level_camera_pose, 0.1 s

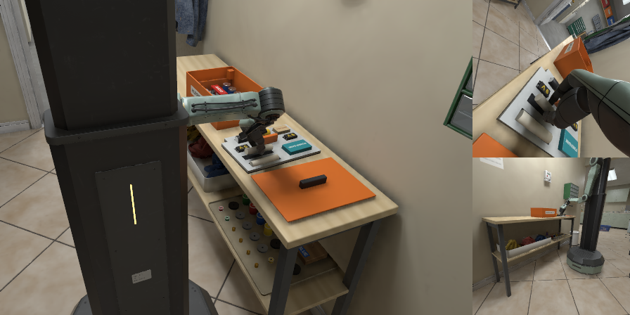R 109 629 1023, 30 94 17, -49 0 87, 6, tips 19 39 149, 21 74 150, 8 54 76, -13 51 68. Base. Camera 1471, 3 55 83, 100 -6 0
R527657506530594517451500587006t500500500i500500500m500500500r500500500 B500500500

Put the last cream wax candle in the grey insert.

R527658506531594518450500587000t501514496i502486496m500499501r500499500
